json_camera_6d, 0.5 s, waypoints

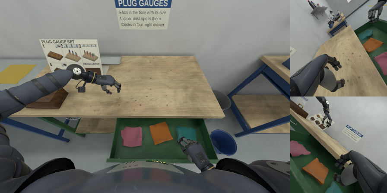R 199 267 528, -22 9 97, -34 -94 1, 19, tips 15 30 123, 24 64 125, 6 64 125, -10 40 65, -21 39 59. L -197 -31 616, 14 54 83, -95 31 -4, 34, tips 14 -23 124, 24 -72 125, 7 -71 125, -10 -40 66, -22 -39 59. Base. Head 0 54. Camera 1493, 0 -58 -81
{"right": {"position": [0.199, 0.267, 0.528], "rotation": [-0.916, 0.326, -0.233, -0.338, -0.941, 0.010], "gripper": 0.019, "thumb": [0.015, 0.030, 0.123], "index": [0.024, 0.064, 0.125], "middle": [0.006, 0.064, 0.125], "ring": [-0.010, 0.040, 0.065], "little": [-0.021, 0.039, 0.059]}, "left": {"position": [-0.197, -0.031, 0.616], "rotation": [0.275, 0.780, -0.562, -0.950, 0.309, -0.037], "gripper": 0.034, "thumb": [0.014, -0.023, 0.124], "index": [0.024, -0.072, 0.125], "middle": [0.007, -0.071, 0.125], "ring": [-0.010, -0.040, 0.066], "little": [-0.022, -0.039, 0.059]}, "base": [0.000, 0.000, 0.000], "head": [0.002, 0.949]}

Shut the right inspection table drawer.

{"right": {"position": [0.220, 0.321, 0.492], "rotation": [-0.889, 0.370, -0.269, -0.322, -0.924, -0.207], "gripper": 0.010, "thumb": [0.015, 0.031, 0.124], "index": [0.024, 0.062, 0.125], "middle": [0.006, 0.061, 0.126], "ring": [-0.010, 0.041, 0.066], "little": [-0.020, 0.039, 0.060]}, "left": {"position": [-0.197, -0.031, 0.616], "rotation": [0.275, 0.780, -0.562, -0.950, 0.309, -0.037], "gripper": 0.034, "thumb": [0.015, -0.022, 0.124], "index": [0.024, -0.072, 0.125], "middle": [0.007, -0.071, 0.125], "ring": [-0.010, -0.041, 0.066], "little": [-0.021, -0.039, 0.059]}, "base": [0.000, 0.000, 0.000], "head": [0.001, 0.949]}
